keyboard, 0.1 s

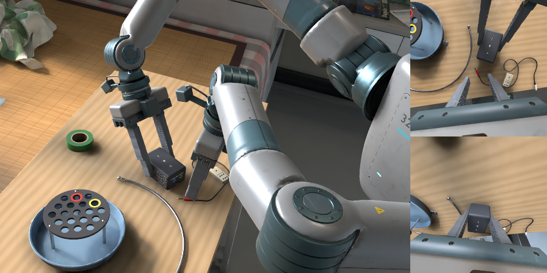R -17 732 788, 36 87 -35, 70 0 72, 55. L 66 700 707, -14 99 5, 31 0 95, 53. Camera 755, 7 63 78, 99 -12 0

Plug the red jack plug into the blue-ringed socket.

R> x10 L> a1 f3 w1 q2 l1 x8
